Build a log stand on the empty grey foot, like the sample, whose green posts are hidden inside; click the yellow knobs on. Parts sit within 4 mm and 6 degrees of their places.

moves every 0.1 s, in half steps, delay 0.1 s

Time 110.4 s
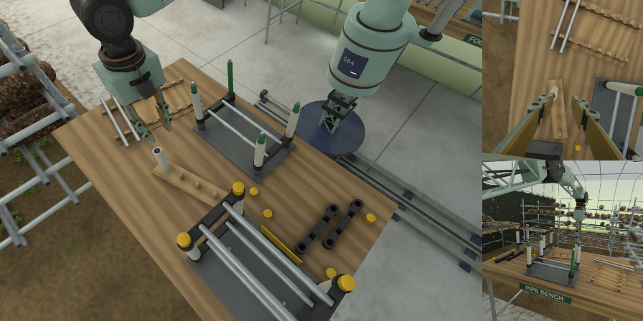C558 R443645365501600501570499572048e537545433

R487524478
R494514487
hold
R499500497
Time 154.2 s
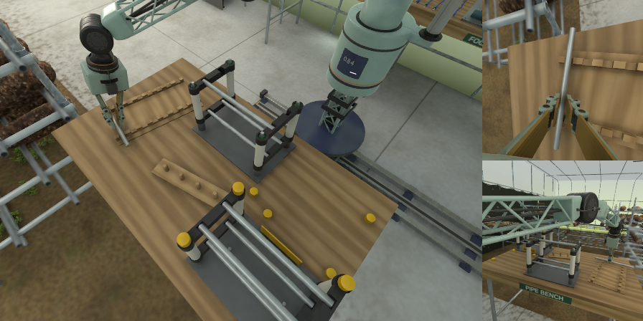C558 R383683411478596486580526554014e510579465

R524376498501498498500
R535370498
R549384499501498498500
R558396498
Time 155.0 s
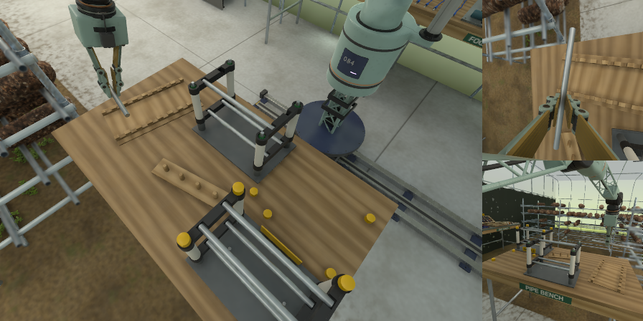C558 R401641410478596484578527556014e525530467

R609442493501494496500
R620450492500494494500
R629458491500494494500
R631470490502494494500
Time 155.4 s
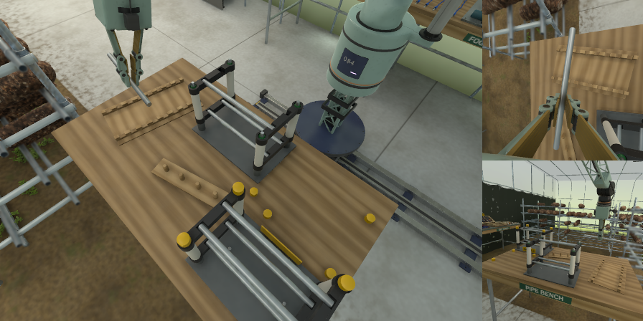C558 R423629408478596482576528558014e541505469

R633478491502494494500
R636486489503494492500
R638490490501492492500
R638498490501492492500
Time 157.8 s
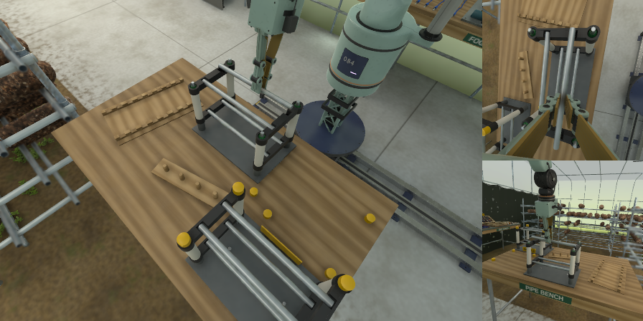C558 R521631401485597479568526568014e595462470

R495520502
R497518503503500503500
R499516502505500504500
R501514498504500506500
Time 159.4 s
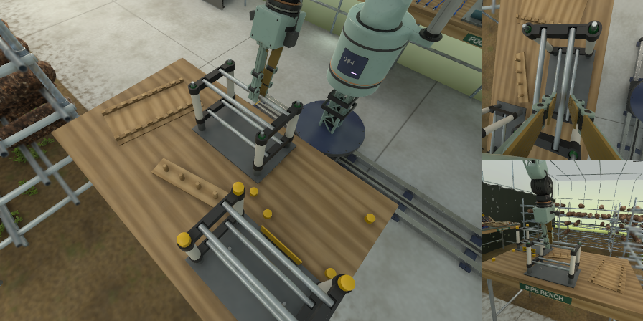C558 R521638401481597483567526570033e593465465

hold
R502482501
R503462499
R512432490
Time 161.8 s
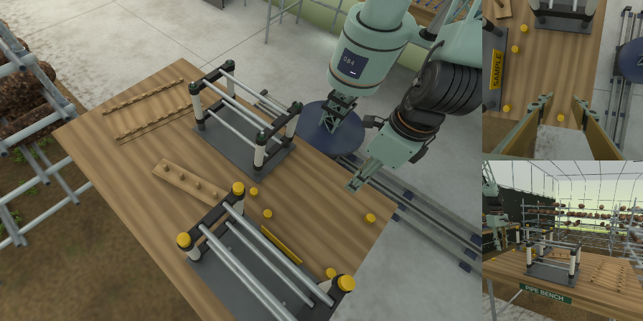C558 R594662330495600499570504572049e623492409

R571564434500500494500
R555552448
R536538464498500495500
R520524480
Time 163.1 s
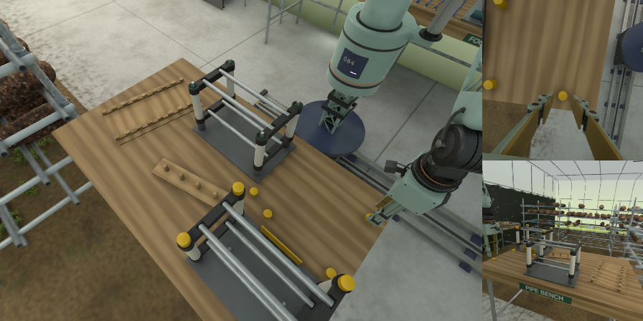C558 R611678313500600500570500572049e630509393

R499550502
R500546500
R500532500
R500520500
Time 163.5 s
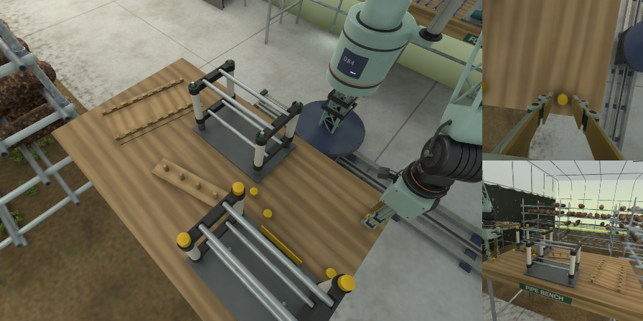C558 R611687314500600500570500572049e629514390

R500506500
hold
hold
R500500500500500500460
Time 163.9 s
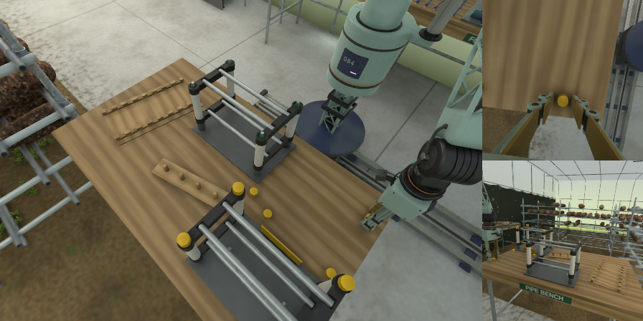C558 R611689314500600500570500572049e629515389

R500500500500500500460
R500500500500500500460
R500500500500500500464
R500500500
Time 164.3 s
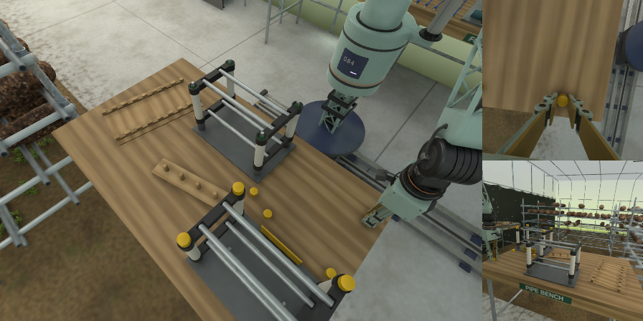C558 R611689314500600500570500572026e629515389

hold
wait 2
R496484505
R490466511
R473446533
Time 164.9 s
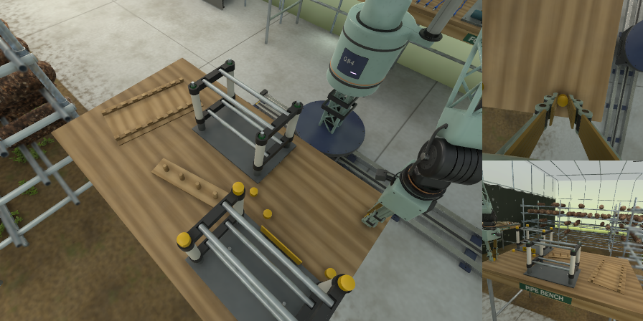C558 R611689314500600500570500572026e629515389

R456438552
R443430571
R433422580
R429422585
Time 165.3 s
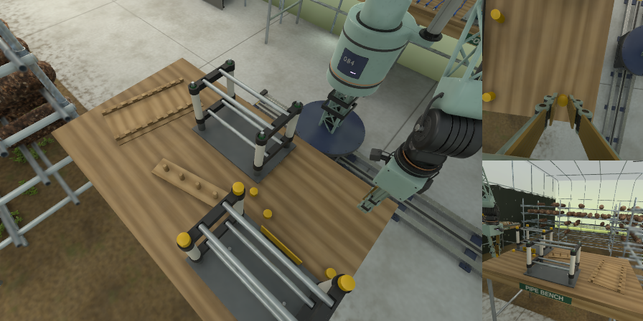C558 R603676323500600498570501572026e625502399

R428422587
R429424585
R429424585
R426424586
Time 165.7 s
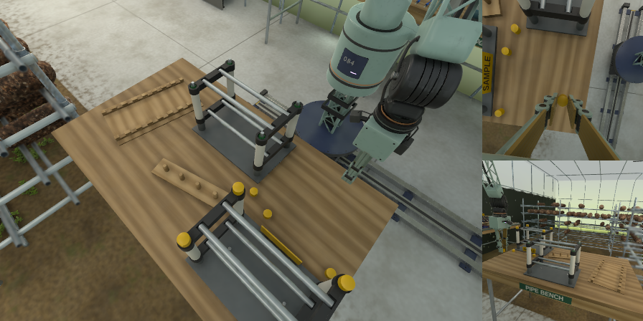C558 R589660341501600498570501572026e617487415

R428424587
R428424587
R426426586
R426428588
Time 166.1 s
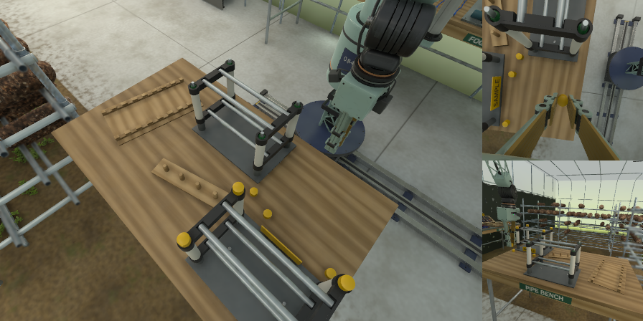C558 R575644359501600498570501572026e612475433

R426430588
R428436587
R431446579
R445464565
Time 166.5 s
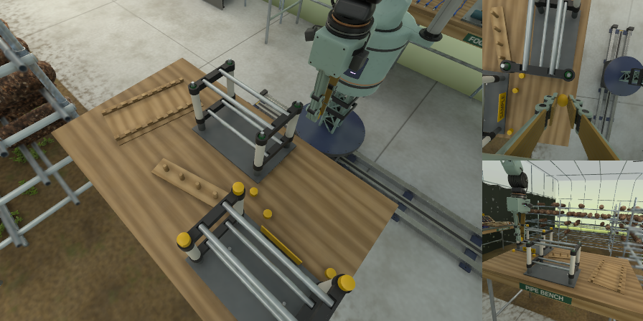C558 R560630377501600498569501572026e609466450

R460480547
R478498526
R488508510
hold
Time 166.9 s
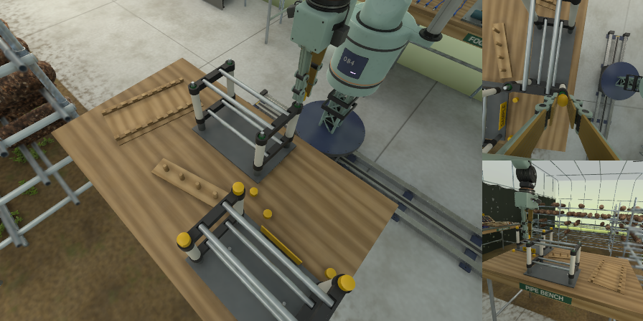C558 R551625387501600499570500572026e607463457

hold
hold
R500500500
R500502500
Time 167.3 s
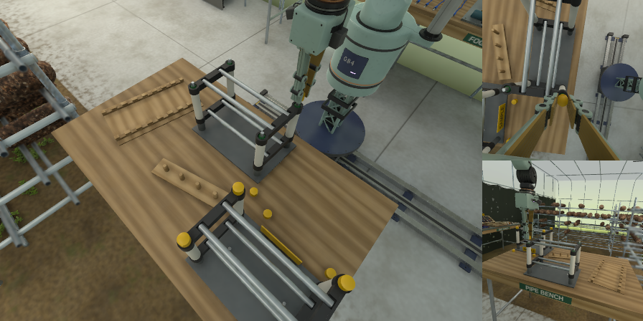C558 R551626387500600500570500572026e606463456

R500506500
R500510500
R501512498
R501510498
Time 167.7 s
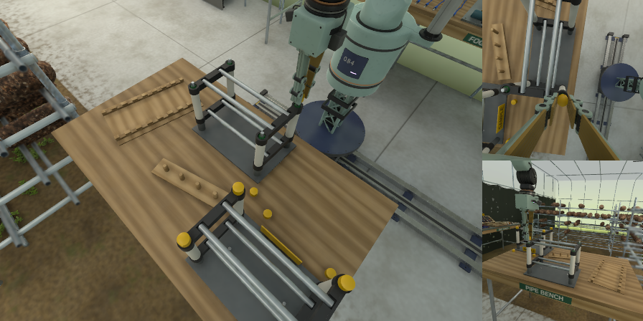C558 R551627387500600500570500572026e606464456

R500512500
R500512500
R500512500
R500510500
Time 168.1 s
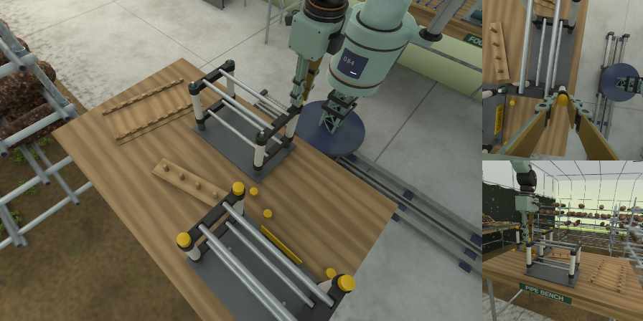C558 R551630387500600500570500572026e605465454

R500512500
R500512500
R500512500
R500512500
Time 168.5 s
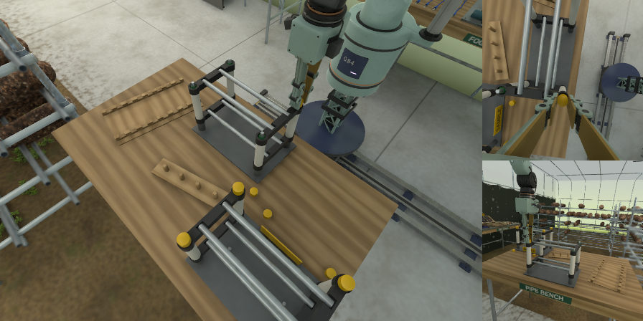C558 R551632387500600500570500572026e604466453

R500516500
R500500500
hold
hold
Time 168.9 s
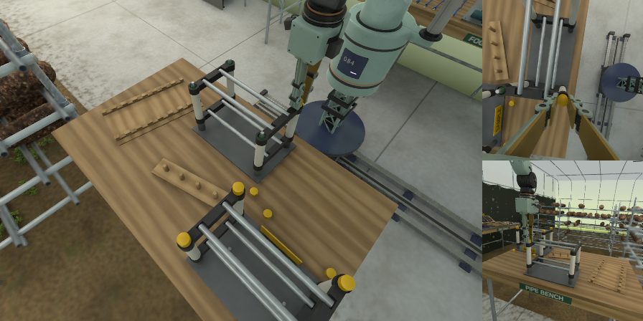C558 R551632387500600500570500572026e604466453

hold
hold
hold
R500500500500500500522
hold
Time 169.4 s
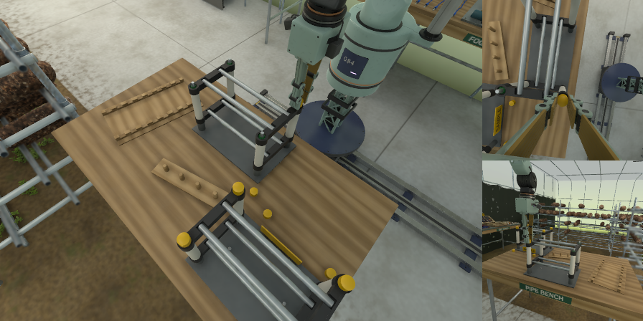C558 R551632387500600500570500572026e604466453

hold
hold
hold
hold
R501484498
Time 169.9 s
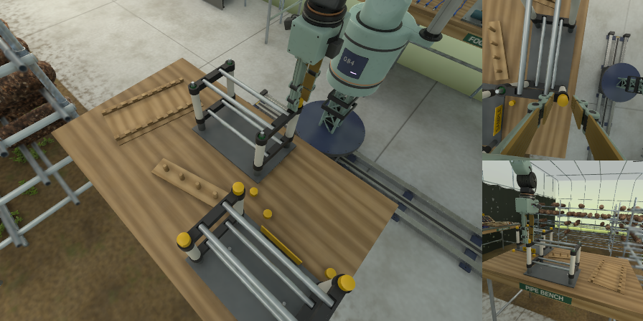C558 R551632387500600500570500572048e604466453

R501466492500504500500
R506454472498512499500
R509456446498520499500
R515478416499532497500
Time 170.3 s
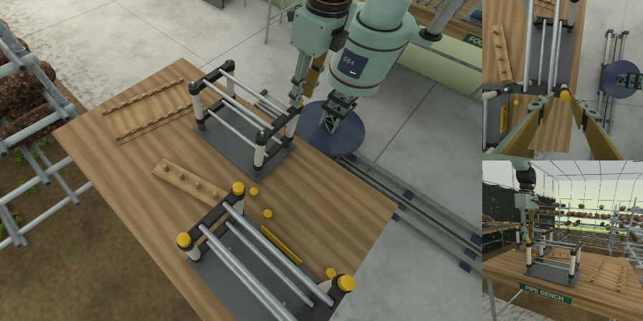C558 R551625384500600499573500568048e606464455

R519502394497542497500
R523526378495546496500
R525540377492548497500
R523548377492548499500
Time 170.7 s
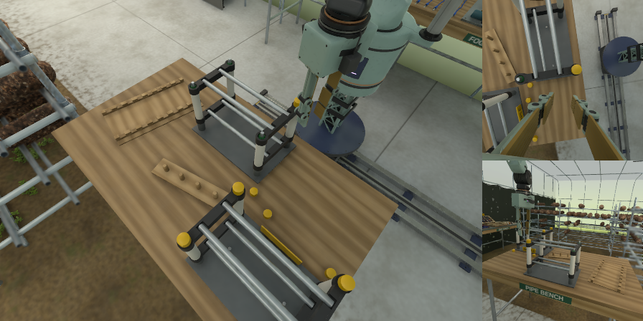C558 R556626362502600498590499544048e607470445

R523556378492548499500
R522560380490546498500
R521564382489546500500
R521564382489546502500
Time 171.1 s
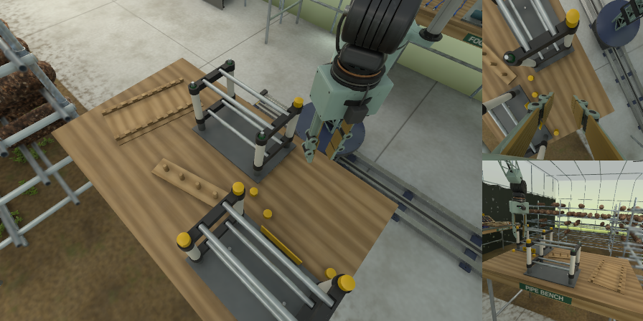C558 R560637338501600495599499512048e606482428

R521566382489546502500
R521568384489546502500
R520570386490544503500
R522570387490544503500
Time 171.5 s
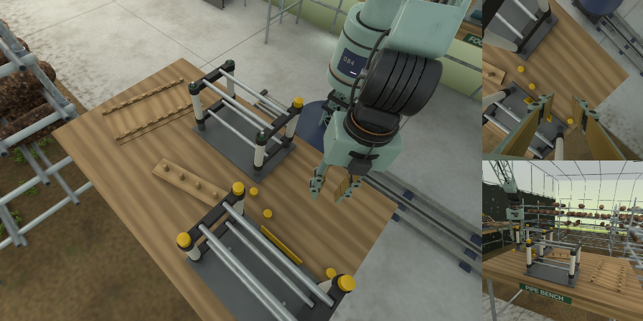C558 R564650314498600491598500479048e607496411

R522572387490544503500
R522574387490544505500
R520574390490542505500
R518568402490538505500
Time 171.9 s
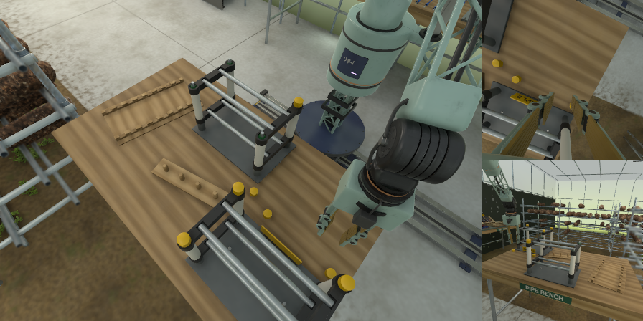C558 R568664291493599490586501450048e609515395

R515558418490532505500
R512546438492524504500
R507534458492516504500
R502524475
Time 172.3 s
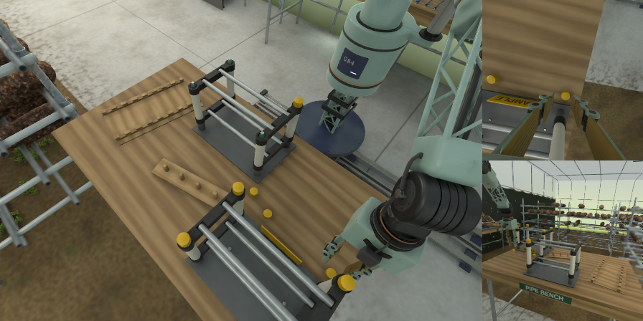C558 R571675276489599490574501433048e613533383

R500514487495504502500
hold
hold
hold
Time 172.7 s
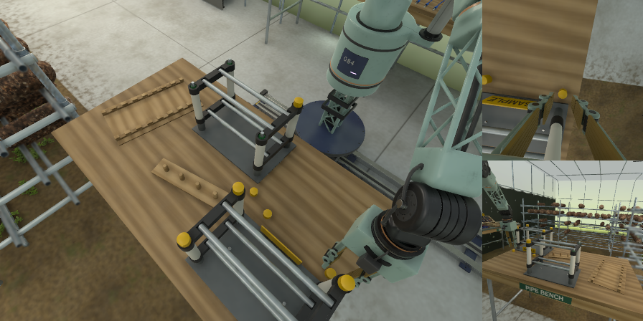C558 R572678274488599488572501430048e614537381

hold
hold
R500518500
R500536500
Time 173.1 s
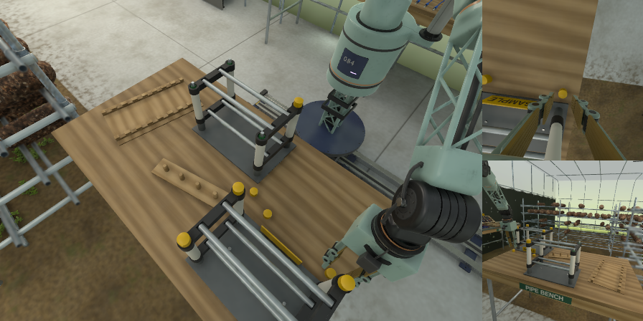C558 R571678274488598488572500431048e614536382

R500550500
R500546500
R500534500498500499500
R500524500
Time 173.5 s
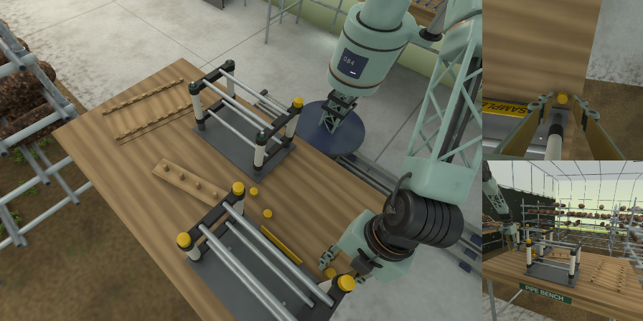C558 R572687274488599488572500431048e613541380

hold
R500500500
hold
R500500500500500500460
R500500500500500500460
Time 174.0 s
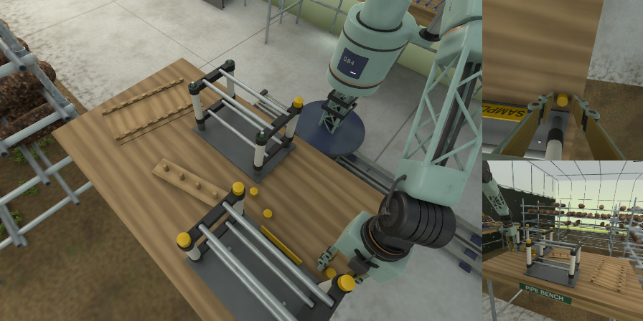C558 R571689274488598487572500431048e613542379

R500500500500500500460
R500500500500500500460
R500500500500500500471
hold
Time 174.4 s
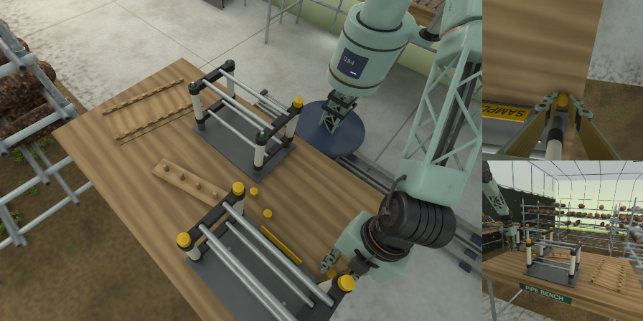C558 R571689274488598487572500431026e613542379

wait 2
R499480502
R499456504
R493422514
R484404528
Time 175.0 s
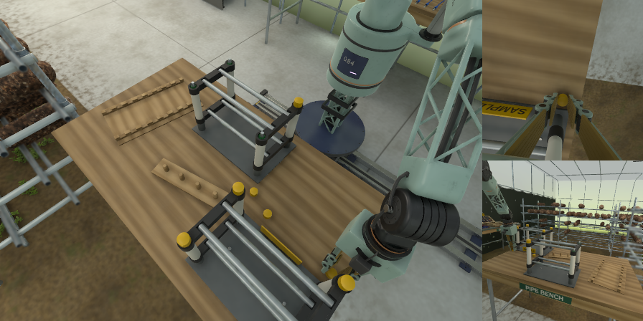C558 R571685274488598487572500431026e613539380

R470390549
R458390568
R451402582
R446410591
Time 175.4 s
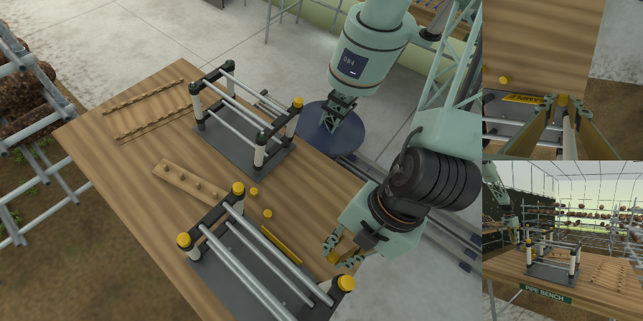C558 R566664283487598486572499431026e612521391

R441420598
R437426603
R437434605
R436438607
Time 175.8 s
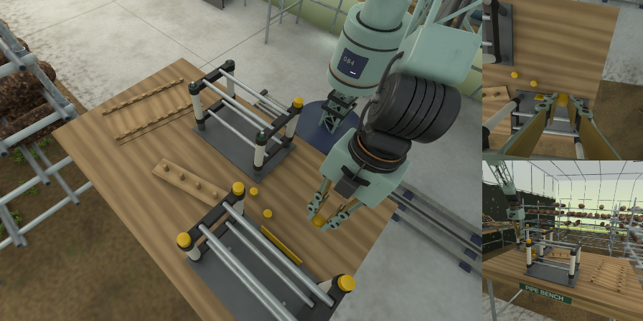C558 R554647303488598485572499431026e607502406

R435444610
R434446612
R434450612
R432452612
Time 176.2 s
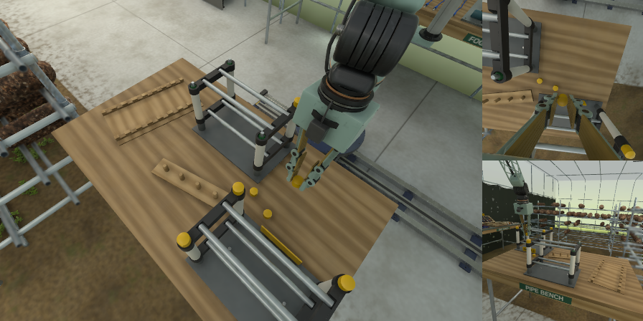C558 R541635325488598485572499431026e602488423

R433456610
R434462606
R446476591
R458492570
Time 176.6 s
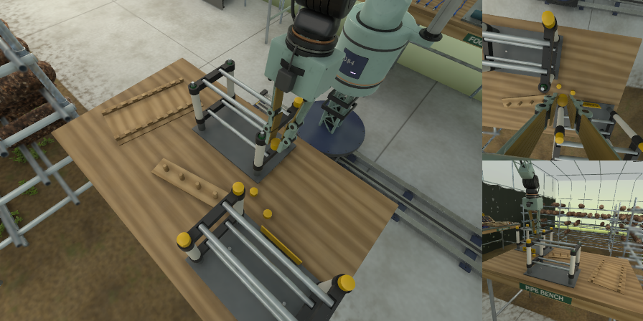C558 R528625347488598485572498431026e597478439

R475504540
R489512519
R496512505
hold
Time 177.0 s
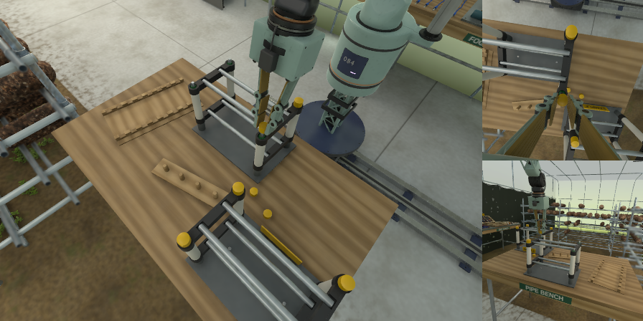C558 R522625357489598487572499431026e594476444

hold
hold
hold
R500504500
R500510500
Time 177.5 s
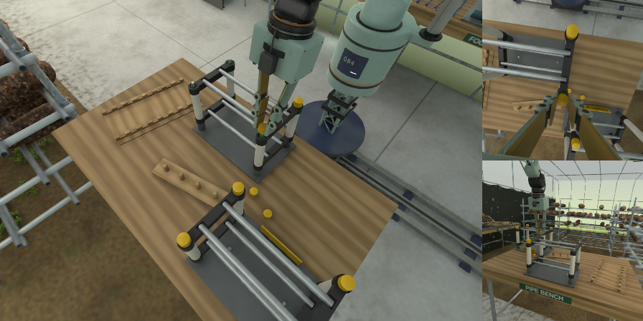C558 R522626357488598487572500431026e594476443

R500514500
R500512500
R500510500
R500512500
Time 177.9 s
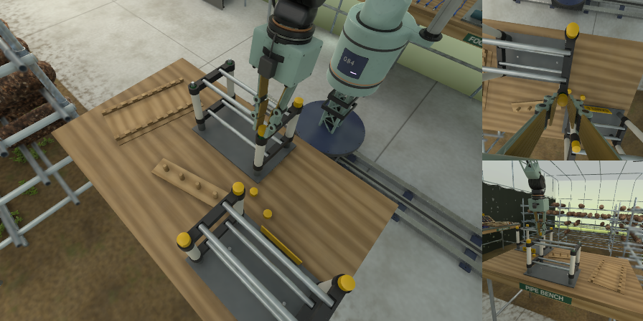C558 R522628357488598487572500431026e594477442

R500512500
R500512500
R500512500
R500512500
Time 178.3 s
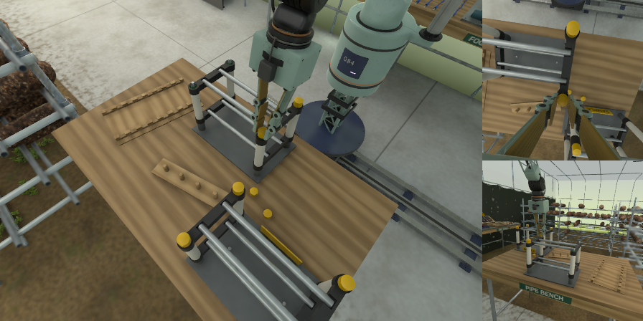C558 R522631357488598487572500431026e593478442

R500512500
R500514500
R500518500
R500500500
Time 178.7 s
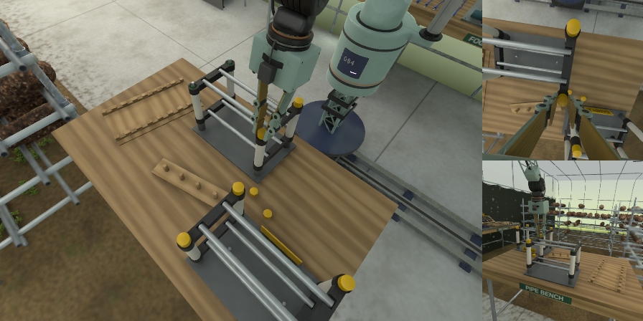C558 R522632357488598487572500431026e593478441

hold
hold
hold
hold
hold
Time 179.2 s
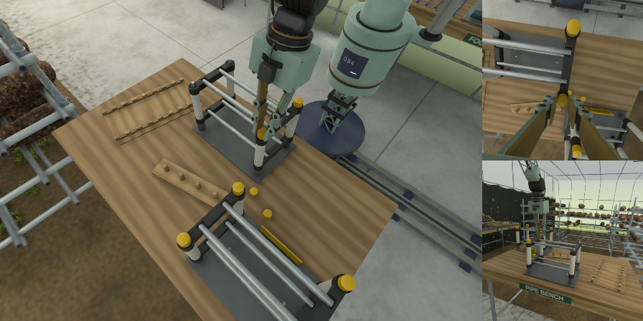C558 R522632357488598487572500431026e593478441

R500502500500500500522
hold
hold
R500500500
hold
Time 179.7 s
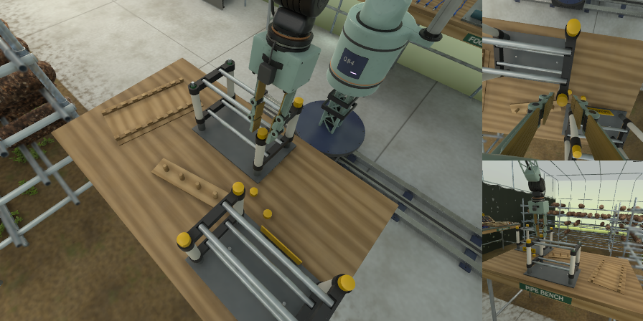C558 R522632357488598487572500431048e593478441

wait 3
R500482500
R501462498500502500500
R502440490501504498500
R503438480503508497500
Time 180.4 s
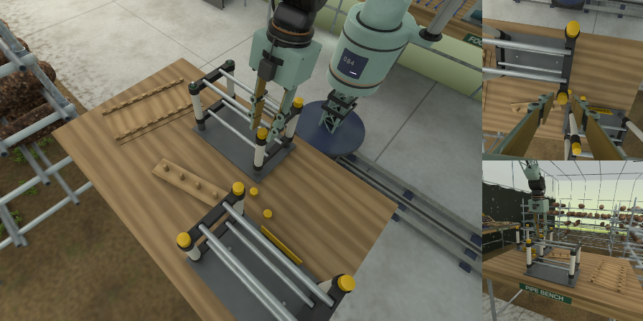C558 R522628357488598487572500430048e594477442

R505462462504514495500
R510492444506520496500
R512524419507530492500
R516540404508536490500
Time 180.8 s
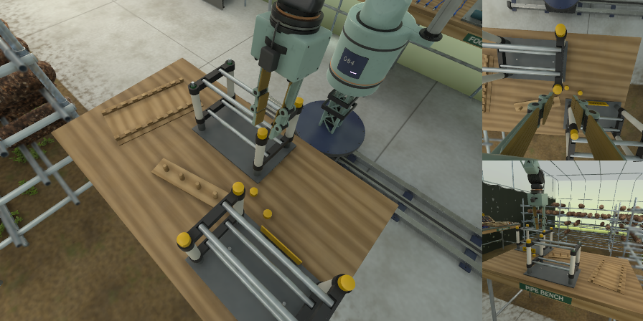C558 R523620350489599491565500424048e595478439

R516564397506538489500
R516586402505536491500
R513606417503530492500
R511618434500524494500
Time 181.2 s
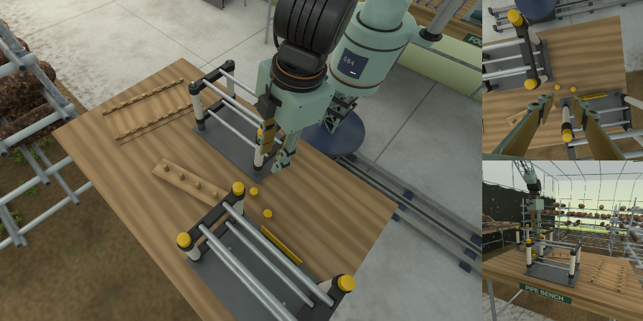C558 R526631331495600499543501410048e590497420

R509628452498518495500
R507632464497514497500
R504628476496508499500
R501618485496506501500
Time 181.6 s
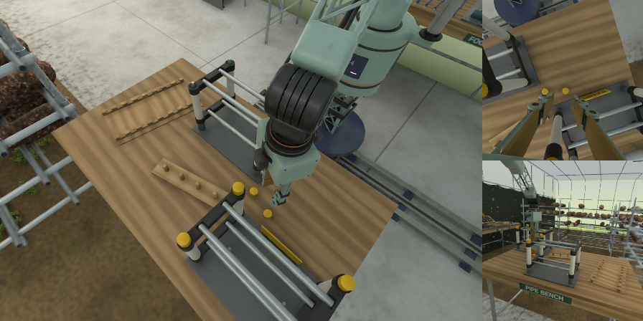C558 R528656320500600502530502405048e585517407

R500592494
R501566498
R500538500
R500522500498500499500
